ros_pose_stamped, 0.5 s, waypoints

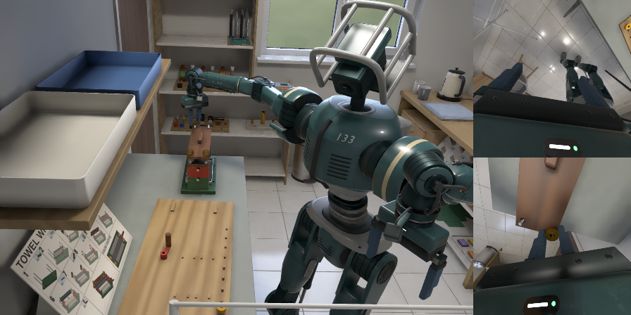R 143 -766 204, 0 0 -100, 100 0 0, 24. L 298 388 370, 0 0 -100, 0 -100 0, 110. Base. Camera 864 690 887, -48 -74 -47, -85 53 4
right_pose: {position: {x: 0.1426, y: -0.7663, z: 0.2043}, orientation: {x: -0.709, y: -0.706, z: 0.002, w: 0.001}}
right_gripper: {position: 0.0241}
left_pose: {position: {x: 0.2977, y: 0.3882, z: 0.3704}, orientation: {x: -1.000, y: 0.000, z: 0.000, w: 0.000}}
left_gripper: {position: 0.1100}
base: {forward: 0.0000, left: 0.0000, turn_left: 0.000}

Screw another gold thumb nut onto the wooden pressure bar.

right_pose: {position: {x: 0.1427, y: -0.7663, z: 0.1958}, orientation: {x: -0.721, y: -0.693, z: 0.002, w: 0.001}}
right_gripper: {position: 0.0000}
left_pose: {position: {x: 0.2974, y: 0.3883, z: 0.3701}, orientation: {x: -1.000, y: 0.000, z: 0.000, w: 0.000}}
